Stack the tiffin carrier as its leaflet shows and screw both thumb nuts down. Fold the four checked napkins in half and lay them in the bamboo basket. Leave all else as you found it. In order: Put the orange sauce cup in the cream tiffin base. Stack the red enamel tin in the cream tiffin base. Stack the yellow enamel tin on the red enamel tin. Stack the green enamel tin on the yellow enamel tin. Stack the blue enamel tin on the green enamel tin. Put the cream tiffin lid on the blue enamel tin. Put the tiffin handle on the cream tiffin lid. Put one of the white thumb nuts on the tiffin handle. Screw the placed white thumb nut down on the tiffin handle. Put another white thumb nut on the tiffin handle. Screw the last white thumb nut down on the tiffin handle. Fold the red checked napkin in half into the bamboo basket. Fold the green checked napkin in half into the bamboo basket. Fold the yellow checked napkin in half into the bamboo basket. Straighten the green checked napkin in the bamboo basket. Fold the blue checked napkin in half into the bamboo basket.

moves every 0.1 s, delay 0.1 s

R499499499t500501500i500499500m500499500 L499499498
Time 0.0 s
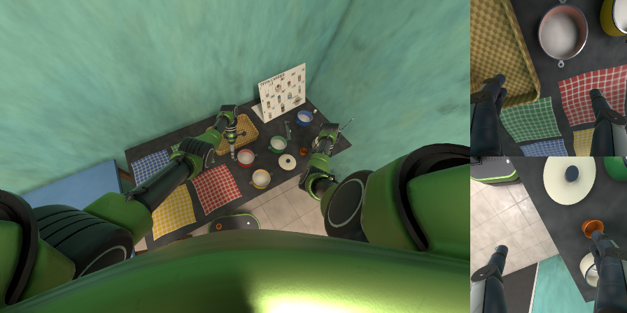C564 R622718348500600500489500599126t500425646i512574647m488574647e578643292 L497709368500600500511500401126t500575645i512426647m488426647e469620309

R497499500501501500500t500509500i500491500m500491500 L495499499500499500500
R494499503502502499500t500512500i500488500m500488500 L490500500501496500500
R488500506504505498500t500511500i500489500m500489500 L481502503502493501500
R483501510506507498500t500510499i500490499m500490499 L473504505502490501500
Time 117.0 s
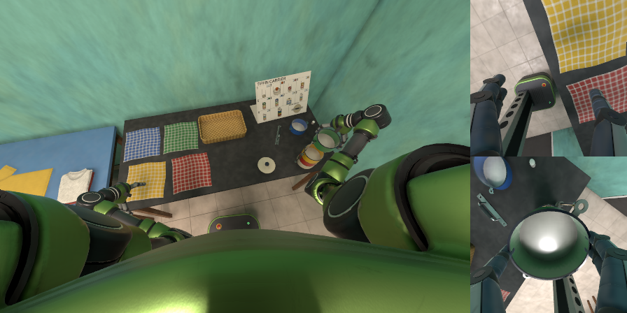C564 R624675362500600500574500433111t500436646i512564647m488565647e584644287 L379699288500600500524500597126t500575645i512426647m488426647e453654238

R499500503
hold
R499501499
R499502498
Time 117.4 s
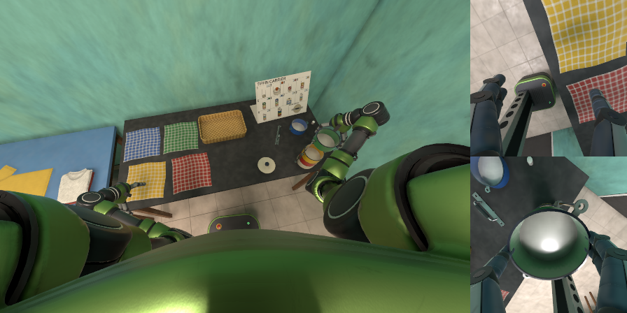C564 R624675363501600495574496433111t500436646i512564647m488565647e585643288 L379699288500600500524500597126t500575645i512426647m488426647e453654238

R499504498
R500504499
R500504499
R500504499
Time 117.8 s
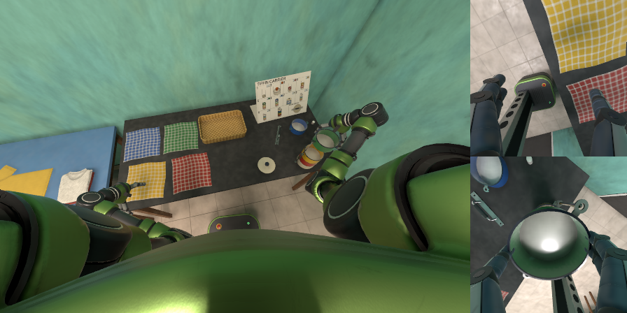C564 R624677363501600495574496433111t500436646i512564647m488565647e585643288 L379699288500600500524500597126t500575645i512426647m488426647e453654238

R499504499
R499504499
R499504499
R499504499
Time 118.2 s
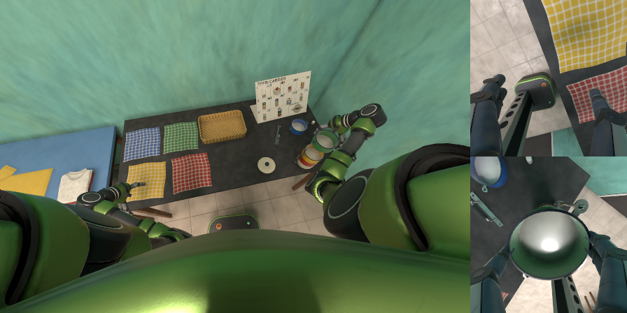C564 R624678363501600495574496433111t500436646i512564647m488565647e585643288 L379699288500600500524500597126t500575645i512426647m488426647e453654238

R499505499
R500504499
R500503499i500482503m500476503
hold
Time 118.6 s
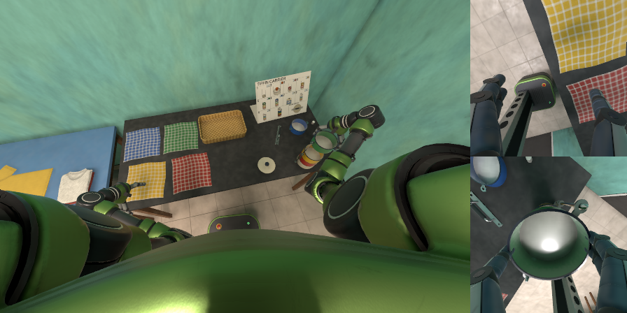C564 R624680363501600495574496433111t500436646i512564647m488565647e584643288 L379699288500600500524500597126t500575645i512426647m488426647e453654238

hold
hold
R499500498
R499502498
R499506499
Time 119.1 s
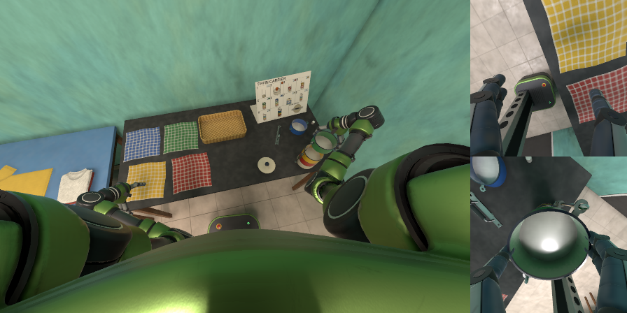C564 R624681363501600495574496433111t500436646i512564648m488565647e584643287 L379699288500600500524500597126t500575645i512426647m488426647e453654238

R499509499
R499512499
R500515499
R500518499
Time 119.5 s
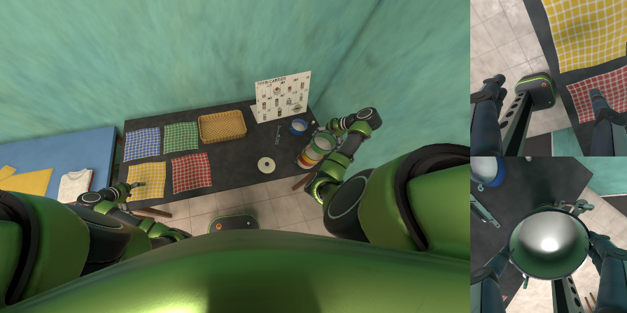C564 R624684363501600495574496433111t500436646i512564648m488565647e584644287 L379699288500600500524500597126t500575645i512426647m488426647e453654238

R500521498
R499522498
R499522498
R499521498
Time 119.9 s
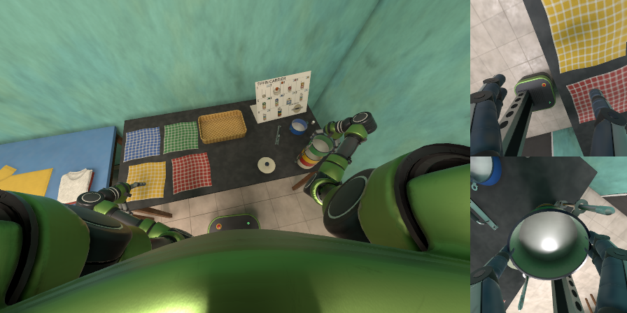C564 R624692363501600495574496433111t500436646i512564648m488565647e583644286 L379699288500600500524500597126t500575645i512426647m488426647e453654238

R500519499
R500516499
R500513499
R499510499
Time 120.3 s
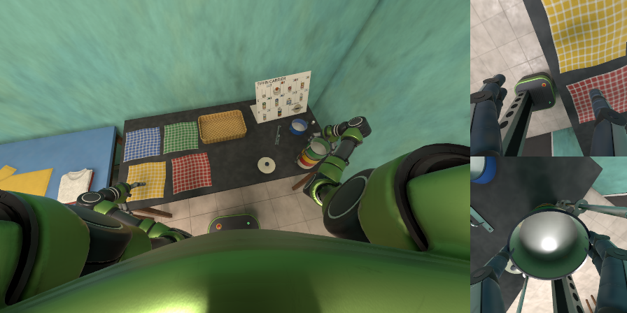C564 R624698363501600495574496433111t500436646i512564648m488565647e583644286 L379699288500600500524500597126t500575645i512426647m488426647e453654238

R499507499
hold
hold
hold
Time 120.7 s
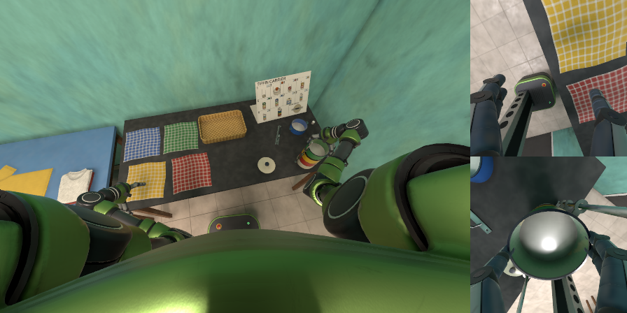C564 R624701363501600495574496433111t500436646i512564648m488565647e583644286 L379699288500600500524500597126t500575645i512426647m488426647e453654238

hold
R500499499
R500501499
R500502499
R499502499
R499502499
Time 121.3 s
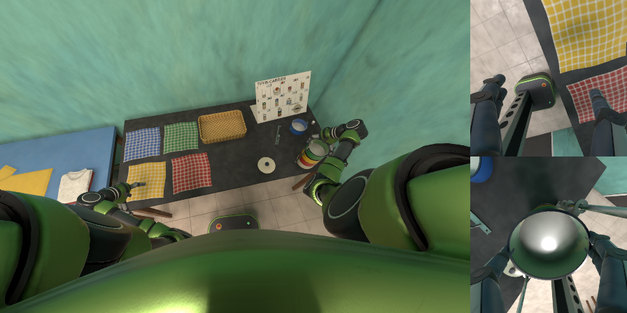C564 R624702363501600495574496433111t500436646i512564648m488565647e583644286 L379699288500600500524500597126t500575645i512426647m488426647e453654238

R499502499
R500502499
R500502499
R500502499
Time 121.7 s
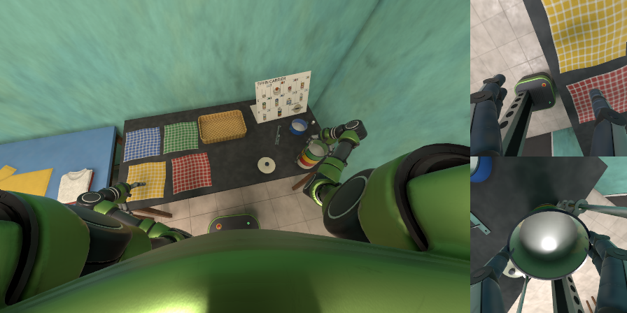C564 R624703363501600495574496433111t500436646i512564648m488565647e583644286 L379699288500600500524500597126t500575645i512426647m488426647e453654238

R499503499
R499503499
R499503498
R499503498
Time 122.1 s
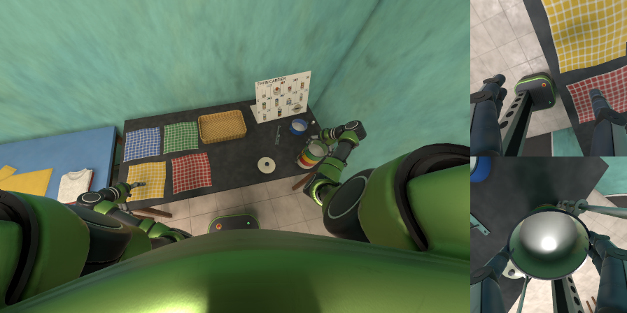C564 R624704363501600495574496433111t500436646i512564648m488565647e583644286 L379699288500600500524500597126t500575645i512426647m488426647e453654238

R499504498
R500499499
hold
hold
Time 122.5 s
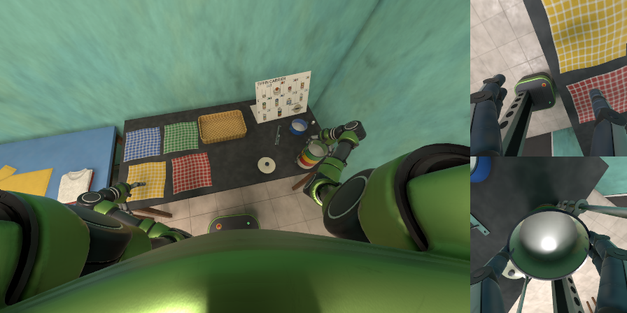C564 R625704363501600495574496433111t500436646i512564648m488565647e583644286 L379699288500600500524500597126t500575645i512426647m488426647e453654238

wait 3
Rt500518503i500486502m500479503
R499500499t500507502i500494501m500491502
Rt500499500i500501500m500501500
Rt500499500i500502500m500502500
Rt500498500i500503500m500503500
Rt500497500i500503500m500503500
Rt500493501i500505500m500506500
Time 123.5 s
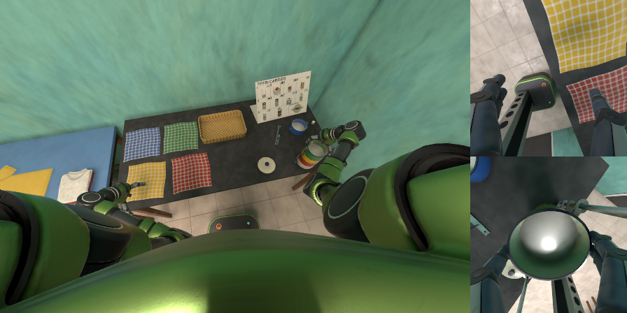C564 R624704363501600495574496433119t500432646i512568647m488569646e583644286 L379699288500600500524500597126t500575645i512426647m488426647e453654238

Rt500493500i500505500
Rt500495500
hold
Ri500501500
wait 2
R500494499
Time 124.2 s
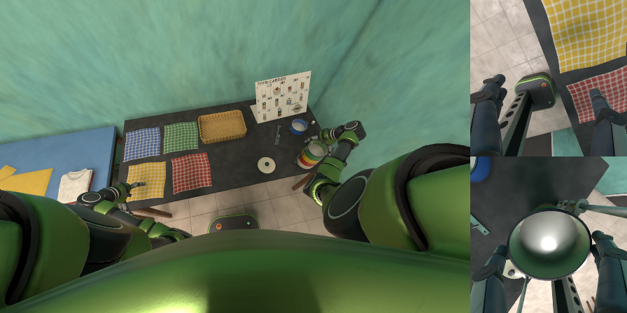C564 R624704363501600495574496433126t500425646i512574647m488574646e583644286 L379699288500600500524500597126t500575645i512426647m488426647e453654238

R500488498
R500480498
R499474499
R499467500
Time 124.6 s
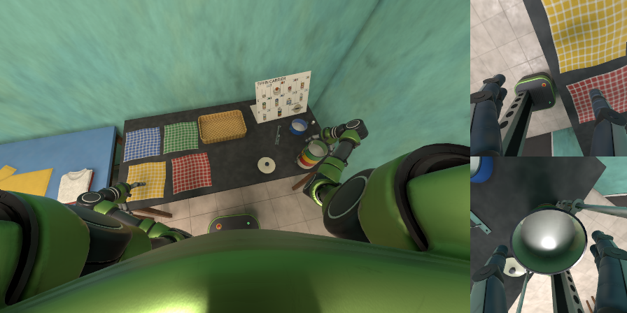C564 R624699363501600495574496433126t500425646i512574647m488574646e583644286 L379699288500600500524500597126t500575645i512426647m488426647e453654238

R498460500501499500500
R497452501502498500500
R495448503503498501500
R490449507503497501500
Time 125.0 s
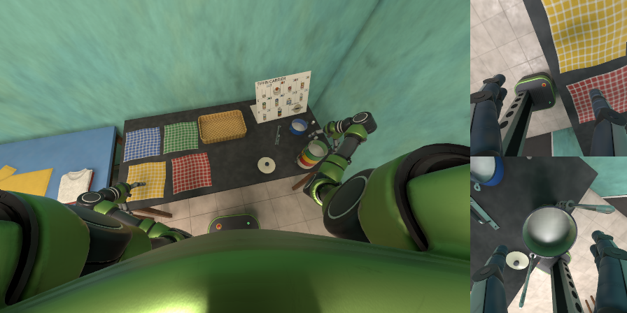C564 R624685363501600498575498434126t500425646i512574647m488574646e583644287 L379699288500600500524500597126t500575645i512426647m488426647e453654238

R483456511503496501500
R472468517502495501500
R463479524501494501500
R455489529500494500500
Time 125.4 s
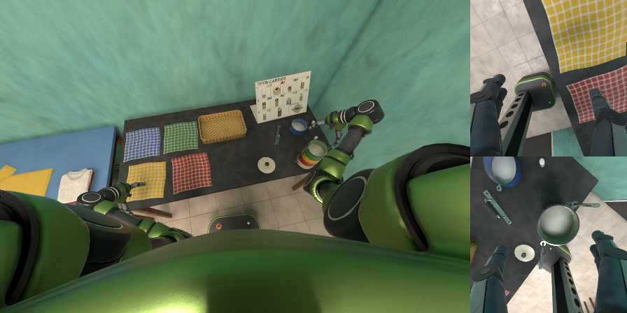C564 R616673369500600500578500438126t500425646i512574647m488574646e582643290 L378699288500600500524500597126t500575645i512426647m488426647e453654238

R451496531500493500500
R450505529500493500500
R451512525500494500500
R453522519500495500500
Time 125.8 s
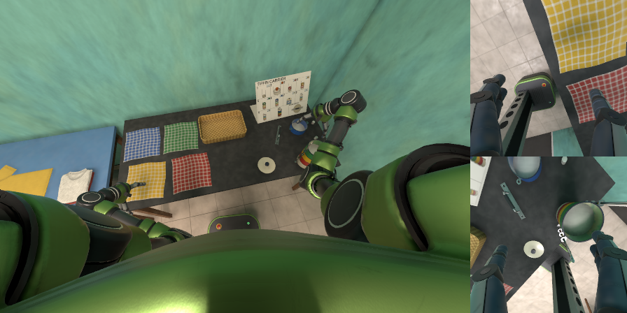C564 R600674378500600500583499444126t500425646i512574647m488574646e578642295 L379699288500600500524500597126t500575645i512426647m488426647e453654238

R456531514500496500500
R458540509501496501500
R459545506501496501500
R460548504501496500500
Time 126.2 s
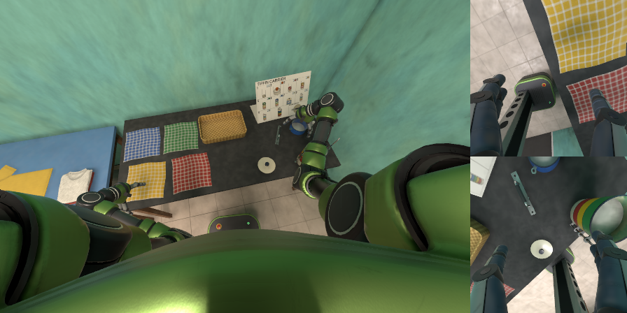C564 R586686383500600499585500448126t500425646i512574647m488574646e572644294 L379699288500600500524500597126t500575645i512426647m488426647e453654238

R460548504501497500500
R461548503501497500500
R462546503501497500500
R465542503501497500500
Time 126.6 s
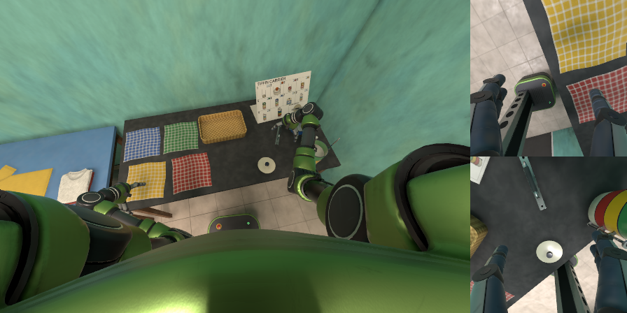C564 R573701384500600500587500451126t500425646i512574647m488574646e567645292 L379699288500600500524500597126t500575645i512426647m488426647e453654238

R469538502500497500500
R474532501
R478527501500498500500
R483521501
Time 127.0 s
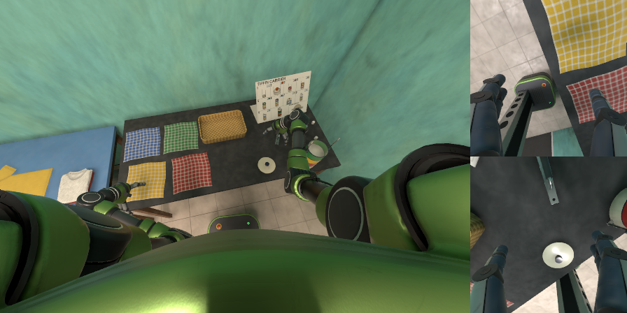C564 R564713385500600499589499453126t500425646i512574647m488574646e564645293 L379699288500600500524500597126t500575645i512426647m488426647e453654238

R487515500
R492508500
hold
hold
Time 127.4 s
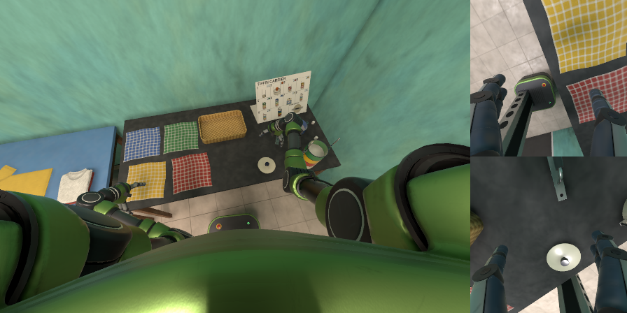C564 R561717386500600499589499454126t500425646i512574647m488574646e563645294 L379699288500600500524500597126t500575645i512426647m488426647e454654238

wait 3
R501500499
R502500499
hold
R501499499
hold
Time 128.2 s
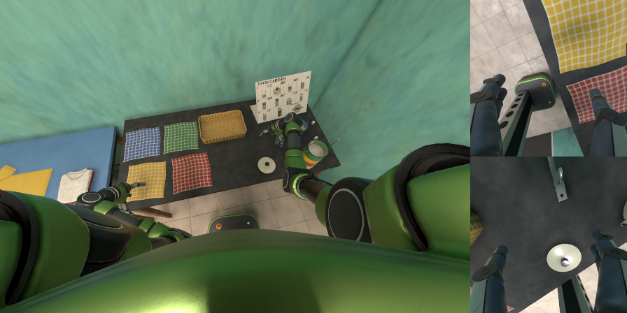C564 R561717386500600500589500454126t500425646i512574647m488574646e563645294 L379699288500600500524500597126t500575645i512426647m488426647e453654238

hold
B501498500
B505491500
B511481500
B517470500
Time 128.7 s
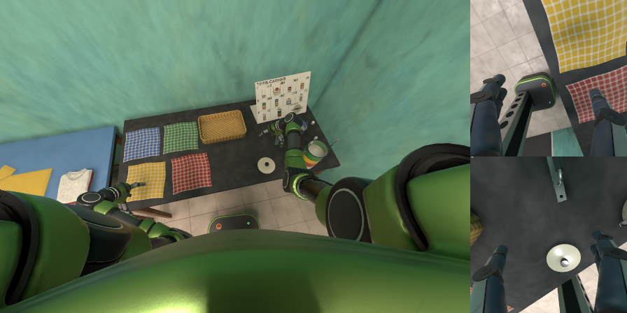C564 R562717386501600500589499454126t500425646i512574647m488574646e566645296 L380700289501600500524499597126t500575645i512426647m488426647e457654240

R505502503500499501500 B522462500
B526455500
B530449500
R500500499 B532445500
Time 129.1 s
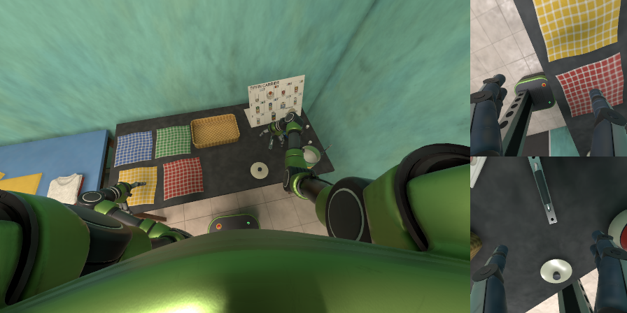C564 R562717386500600500589500455126t500425646i512574647m488574646e567644297 L379699288500600500524500597126t500575645i512426647m488426647e457654240

B532444500
B532445500
B531447500
B528450500
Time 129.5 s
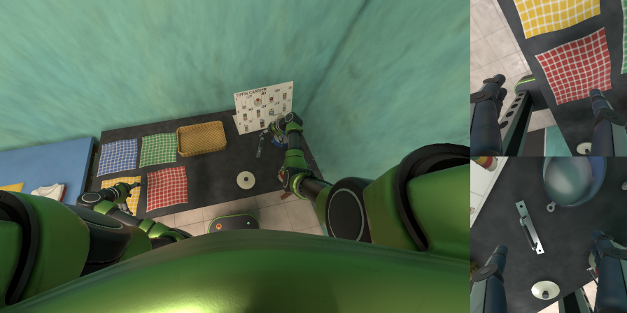C564 R561717386500600500589500455126t500425646i512574647m488574646e566645296 L378699288500600500524500597126t500575645i512426647m488426647e456654240

B525456500
B521463500
B516472500
B511482500
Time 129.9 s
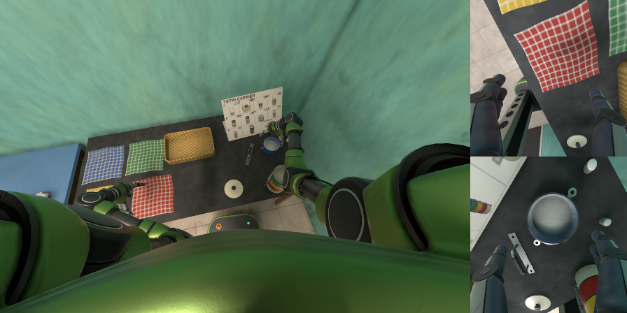C564 R560718385500600500589500455126t500425646i512574647m488574646e563645293 L378699287500600500524500597126t500575645i512426647m488426647e453654238

B505492500
hold
hold
hold
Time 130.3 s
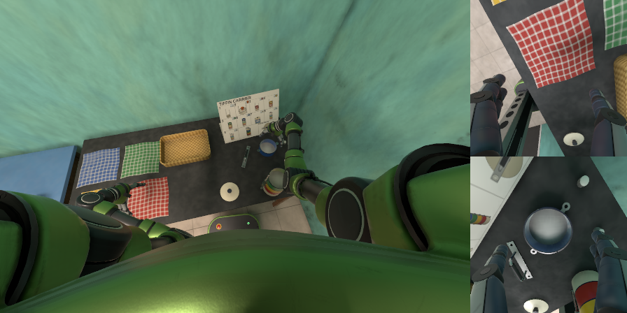C564 R561717385500600500589500455126t500425646i512574647m488574646e563645293 L378699287500600500524500597126t500575645i512426647m488426647e453654237

hold
hold
hold
hold
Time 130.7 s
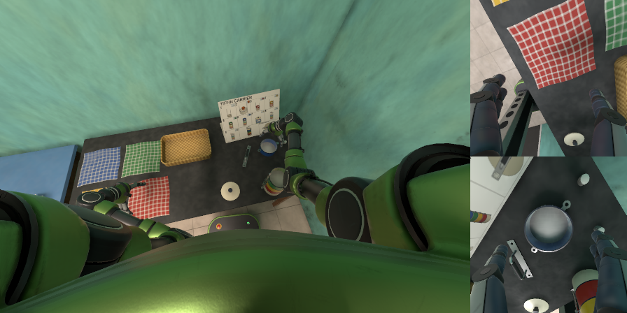C564 R561717386500600500589500455126t500425646i512574647m488574646e563645294 L379699288500600500524500597126t500575645i512426647m488426647e453654238

hold
hold
R500502499
R500506499
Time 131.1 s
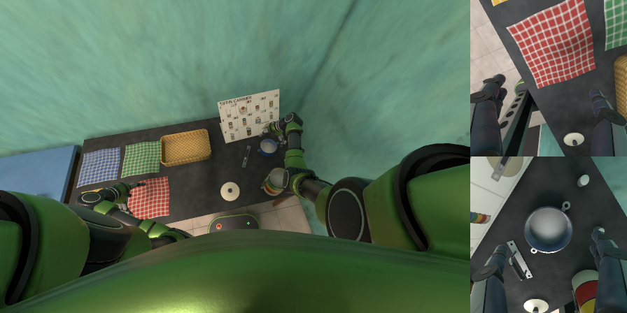C564 R561717386500600500589500455126t500425646i512574647m488574646e563645294 L379699288500600500524500597126t500575645i512426647m488426647e454654238

R501511500
R500516499
R500520499
R500524498
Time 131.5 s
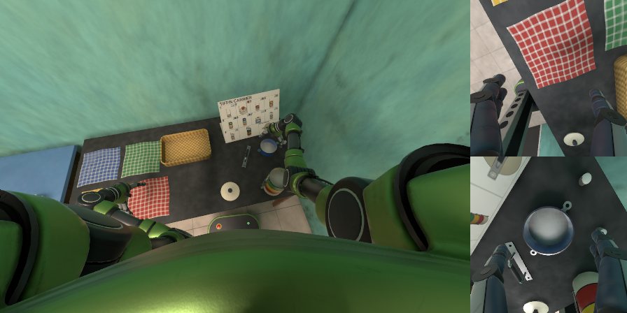C564 R561721386500600500589500455126t500425646i512574647m488574646e563644295 L379699288500600500524500597126t500575645i512426647m488426647e453654238

R500524498
R500522499
R500517499
R500512499
